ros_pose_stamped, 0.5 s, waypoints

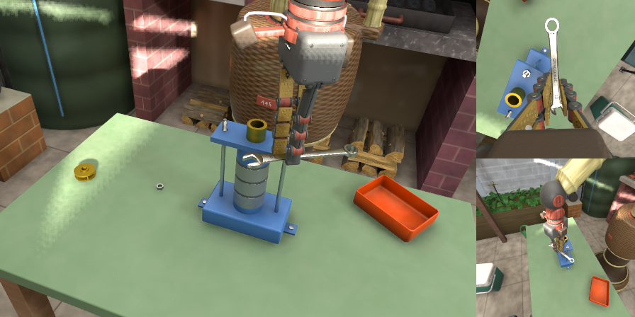R 652 206 225, -2 0 -100, 80 60 -2, 13. Camera 1091 317 547, -72 -31 -62, -44 89 6
pose: {position: {x: 0.6516, y: 0.2058, z: 0.2250}, orientation: {x: -0.449, y: -0.894, z: 0.007, w: 0.009}}
gripper: {position: 0.0134}

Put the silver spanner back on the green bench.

pose: {position: {x: 0.7442, y: 0.1155, z: 0.1587}, orientation: {x: -0.587, y: -0.810, z: 0.003, w: 0.002}}
gripper: {position: 0.0000}
